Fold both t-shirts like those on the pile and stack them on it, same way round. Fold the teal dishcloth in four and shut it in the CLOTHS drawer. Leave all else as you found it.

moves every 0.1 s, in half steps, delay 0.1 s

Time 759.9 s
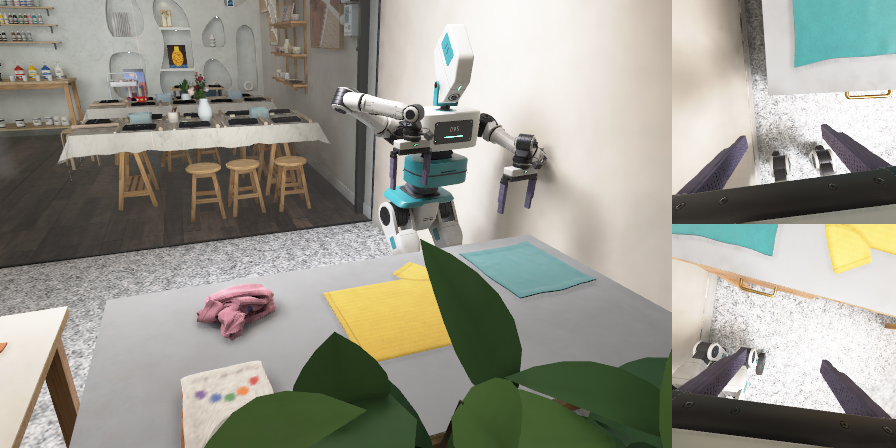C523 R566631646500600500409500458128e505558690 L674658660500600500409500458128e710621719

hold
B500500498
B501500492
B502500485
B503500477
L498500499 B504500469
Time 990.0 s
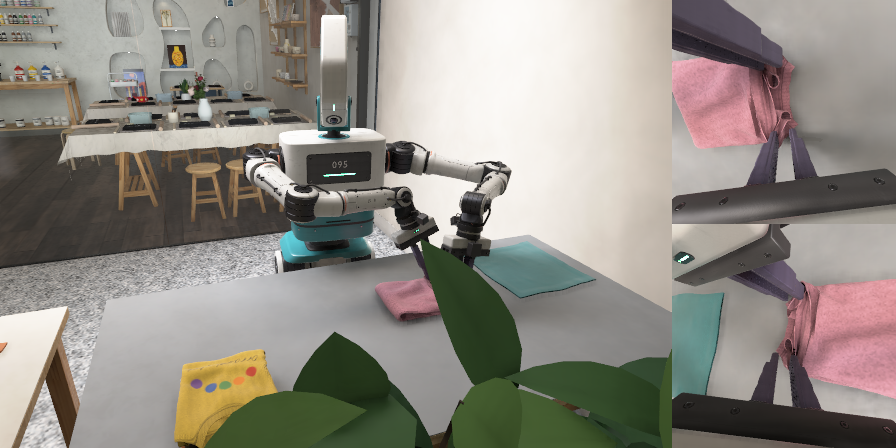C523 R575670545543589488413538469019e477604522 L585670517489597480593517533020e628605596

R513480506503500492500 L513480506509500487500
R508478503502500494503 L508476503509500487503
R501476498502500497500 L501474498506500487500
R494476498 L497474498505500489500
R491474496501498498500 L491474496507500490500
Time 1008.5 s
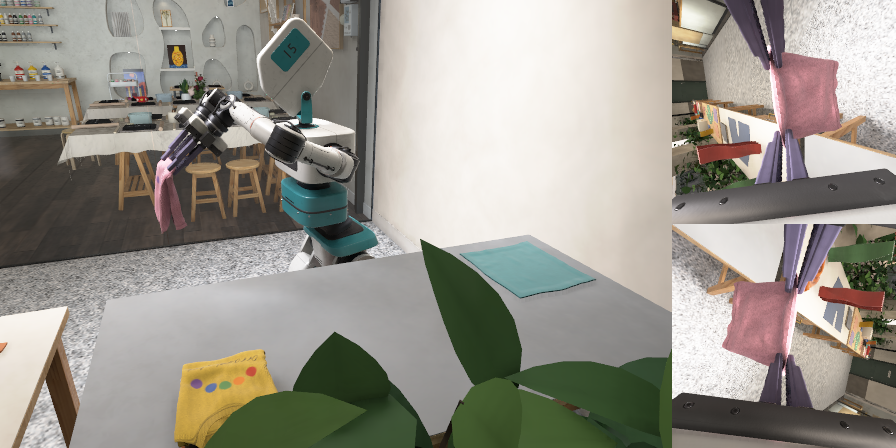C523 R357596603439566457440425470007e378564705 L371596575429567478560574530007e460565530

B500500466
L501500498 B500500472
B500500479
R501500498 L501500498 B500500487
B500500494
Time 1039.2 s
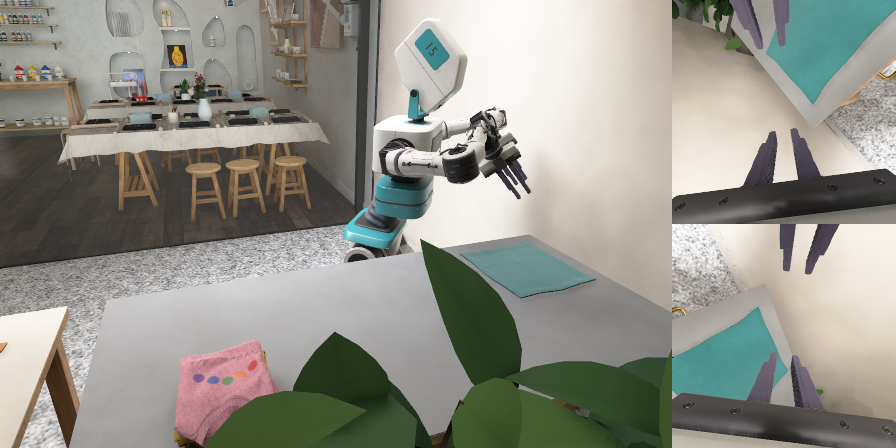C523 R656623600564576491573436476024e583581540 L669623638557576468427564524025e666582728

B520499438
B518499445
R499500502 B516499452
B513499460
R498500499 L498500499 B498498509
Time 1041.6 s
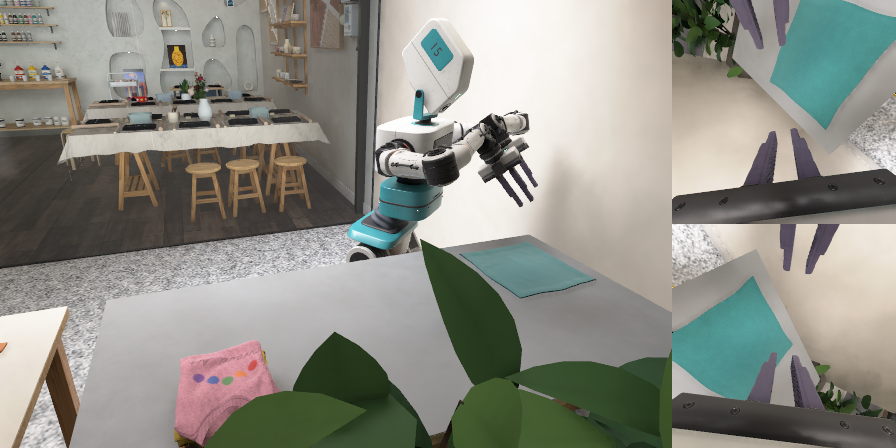C523 R651624583561577483571437468024e566582533 L668624620551577461430563532025e681582703

R494516472499492509500 L476516489501492510500
R494516470498492511500 L473516487501490510500
R492518468497490512500 L471518486500490512503
R490520465497488512500 L468520486501490513500e492492468
R491522463498488513500 L467520485501488513500e491478470
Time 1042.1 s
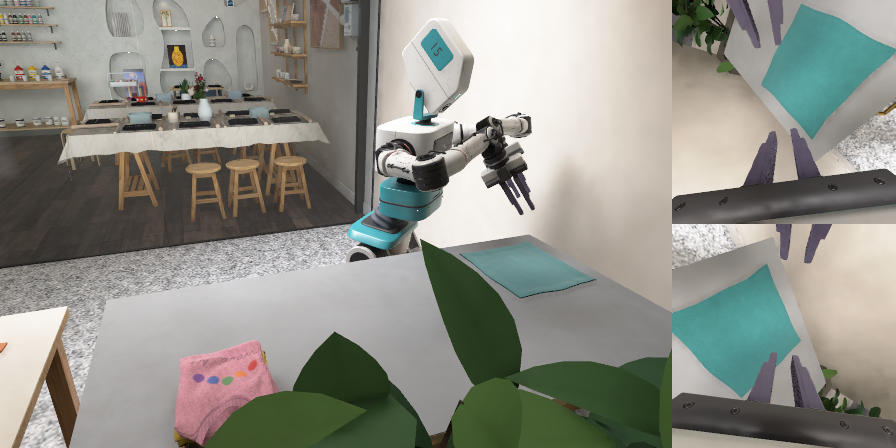C523 R649629574555583487579444475024e559585530 L661629616546582466421555526025e680582693

R490522460498488513500 L465522484500486514500e490488467
R490524460497486515503 L465524484500486514500
R489526462496486517500 L462526485499486516500
R489526459496486517500 L461526484499486516500
R489528459496486517500 L461528484501484517500
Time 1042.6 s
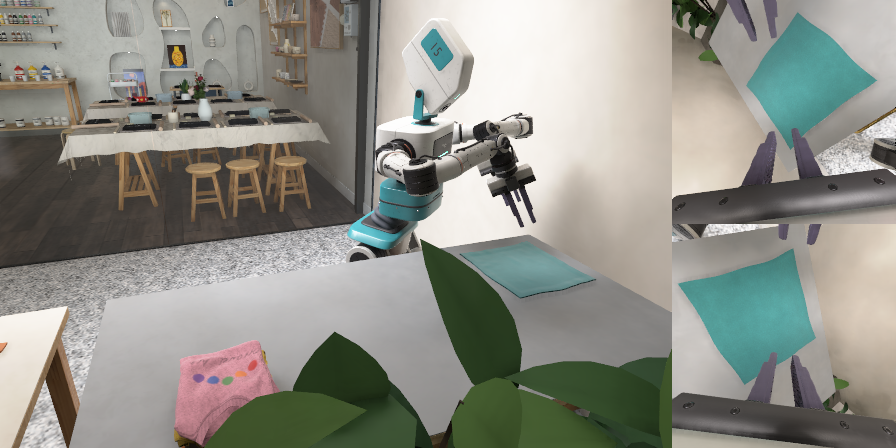C523 R647635564545589491588455486024e555587529 L652635612540587471412545515028e678582685

R489530462496484517500 L462530482501484517500
R489530462498484518500 L460530481500484519500
R489530462497484519500 L459530483500484519500
R488532463495484518500 L459530485500484519500
R489532466495484518503 L459532485500482519503
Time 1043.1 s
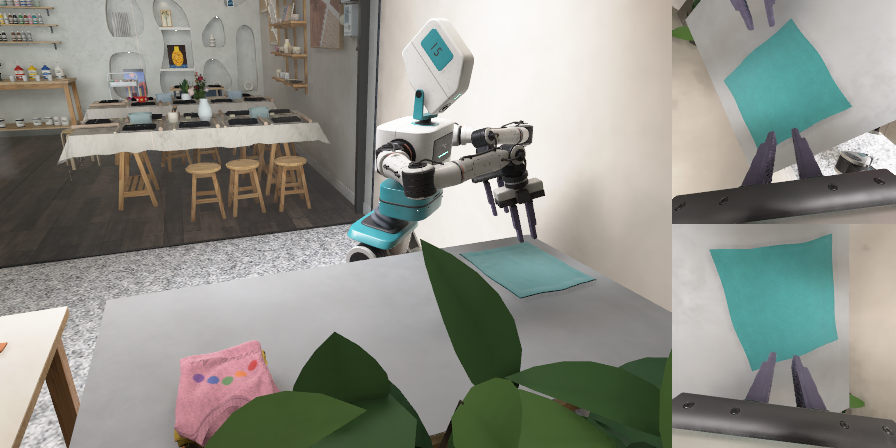C523 R644644552528596495596472503027e555590529 L639644607527594477404528499028e674589674

R490532467495482518500 L461532484500482519500
R489532469495482518500e515500503 L462532485500484519500
R490532472497486515500e511498502 L462534485502486516500
R493532474501490510500 L461534486503488509500
R494534472503492507500 L459534485504490508500
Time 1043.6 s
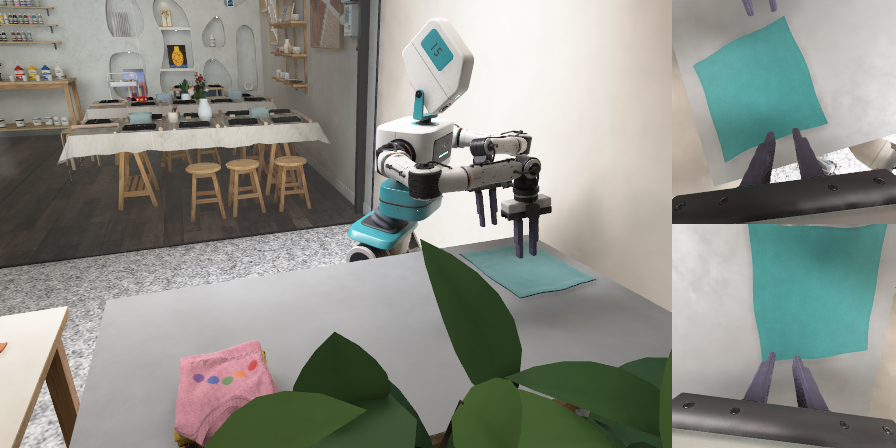C523 R641652545514599495598487518030e559590530 L630652603515597481402513485031e671596669

R493536474503492507500 L462534485503490509500
R494534477502492508500 L464534486503490509500
R494534480500492507500 L466534487504490508500
R495534482501492506500 L469532489504490508500
R495532485501492506500 L474532492504490508500
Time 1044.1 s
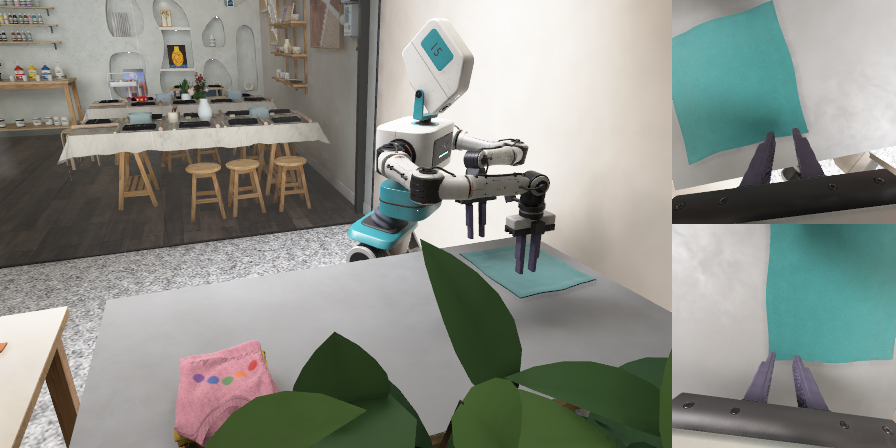C523 R639662538506600498596494526030e560594530 L619662599509599487403506475031e665602661

R496528488500492507500 L480530494503490507500
R497528491503492507500 L484528495503492507500
R498526496502494504500 L492524497503494507500
R498524499501496503500 L496524499502496504500
R500520500 L499522502
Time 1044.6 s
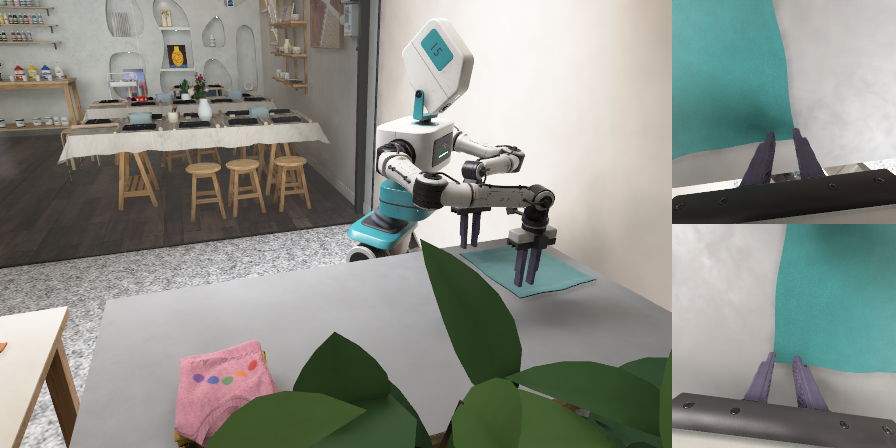C523 R638671535500600500594499533030e563598531 L614671597503600492406500467031e662609659

R500518500 L500518500
R500518500 L500516500
R500516500 L500516500
R500514500 L500514500
R500512500 L500512500
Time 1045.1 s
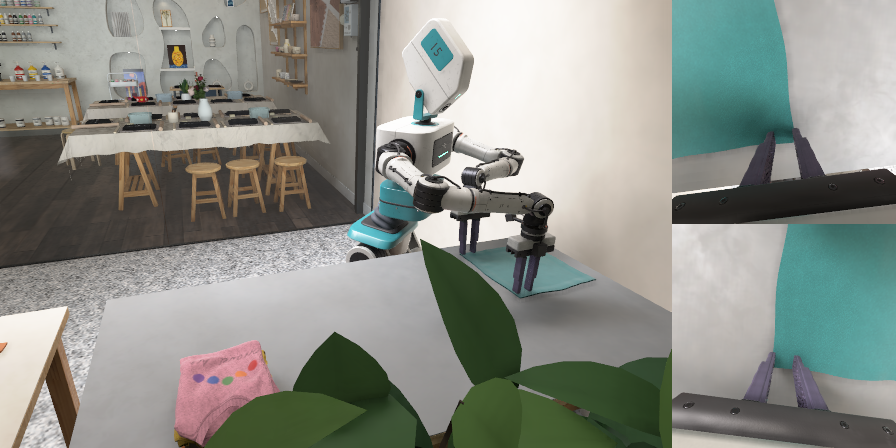C523 R638675535500600500594500534030e563600531 L614675597503600492406500467031e662611659

R500512500 L500510500
R500510500 L500510500500500500497e502498501
R500508500500500500497 L500506500500500500496
L500506500500500500509
R500506500
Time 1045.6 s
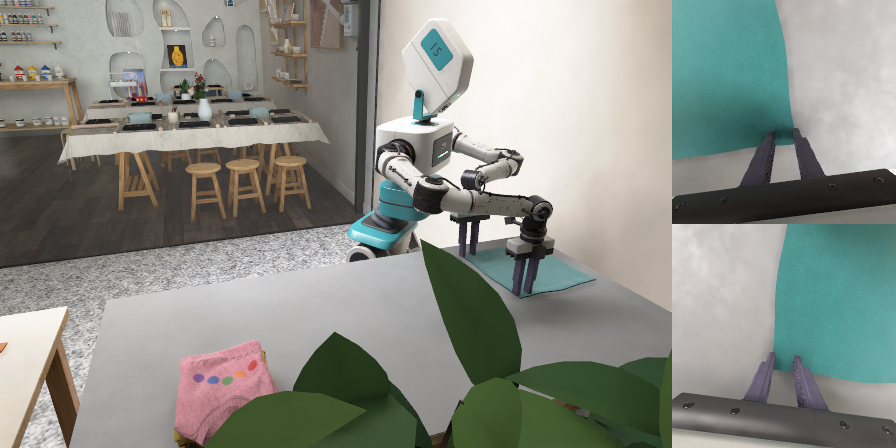C523 R638677535500600500594500533030e563600531 L614677597503600492406500467028e662611659

hold
hold
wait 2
R500506500499500502503
hold
hold
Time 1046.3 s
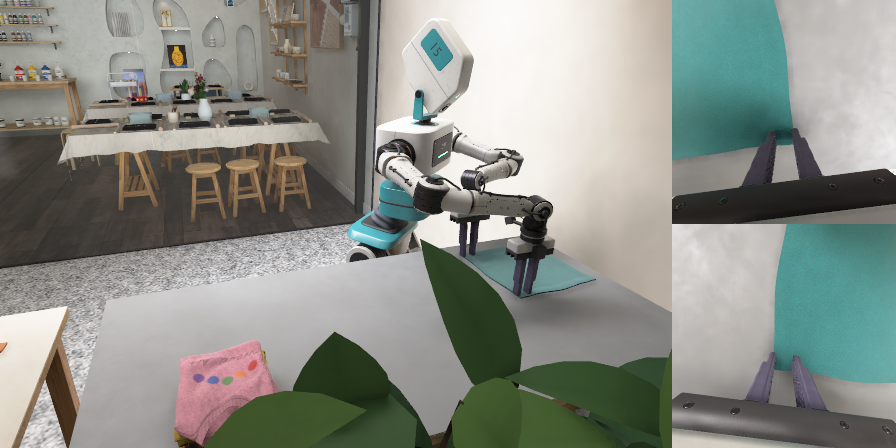C523 R638677535500600500594500533027e564600531 L614677597503600491406500467029e662611659

hold
hold
R498506499500500500497
hold
hold
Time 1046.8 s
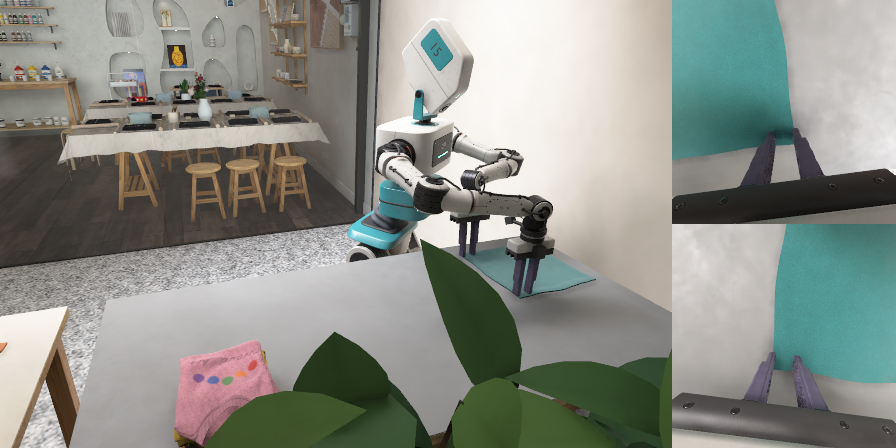C523 R638677535500600499594500533030e563600531 L614677597503600491406500467029e662611659

R502506501502500501504 L503506502502500501495
R504506501502500501490 L506506502502500501490
R504506501 L506506502
R503506502500500500493 L508506503500500500490
R506506502 L508506503500500500495
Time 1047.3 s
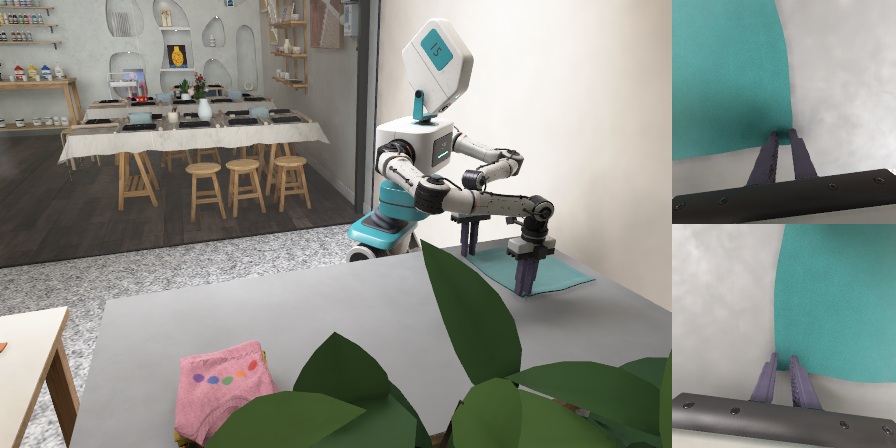C523 R639677535500600500594500533015e564601531 L615677598503600492406500467020e662611660

R506506502500500500495 L508506503500500500490
R506506502 L508506503
R506508502500500500495 L507506504500500500496
R505508503 L507506504
R505506503500500500495 L506506502
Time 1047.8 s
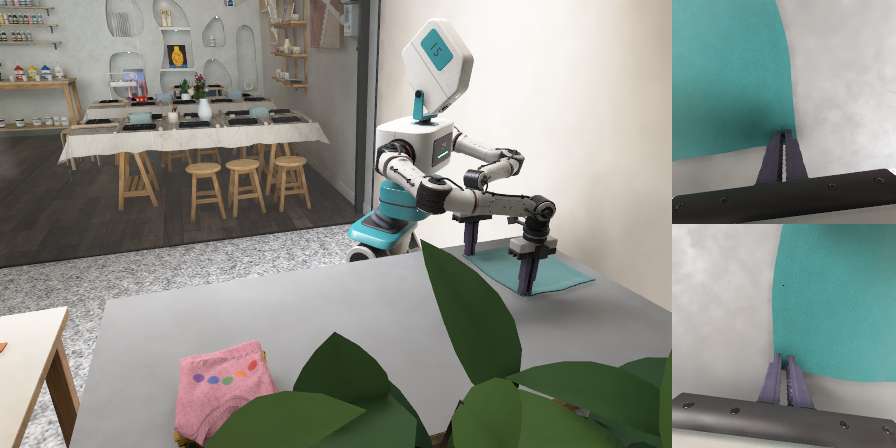C523 R640677536500600500594500533009e565601532 L616677598503600491406500467006e663611661

R506508502500500500495 L508506503503498499495
R506508502 L509506504
hold
hold
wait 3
L503498502504500501500
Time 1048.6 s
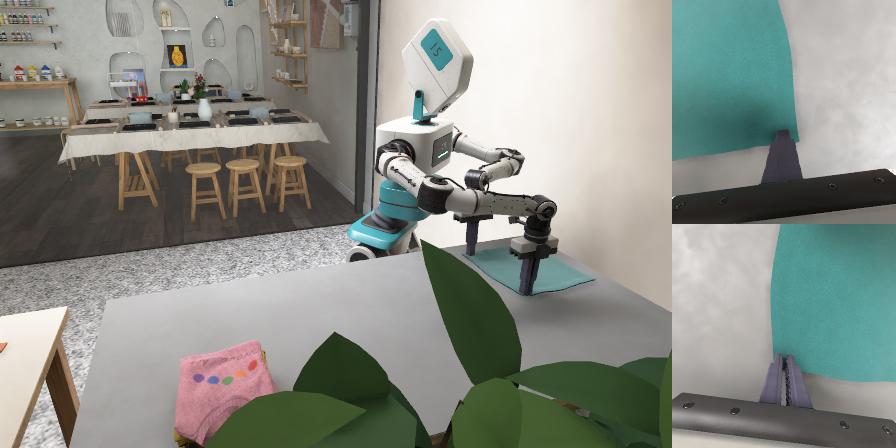C523 R641677536500600500594500533007e567601532 L617677598503600492406500466000e664611661

L503490502508500503538
L503488499508500503500
L499490497508500503500
L500494500508500503500
L500498500506500502500
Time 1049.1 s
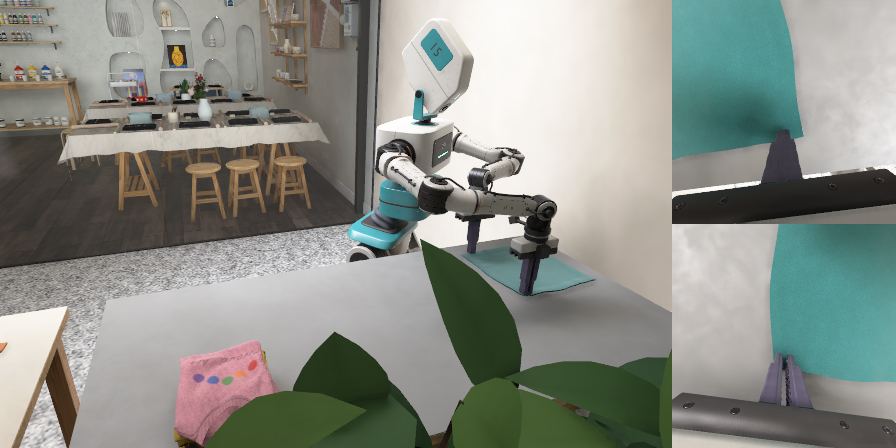C523 R641677536500600500594500533007e567601532 L617675599500600498406500466006e662610659

L501502498
L501506498
L500510500
L500512500
L500514500
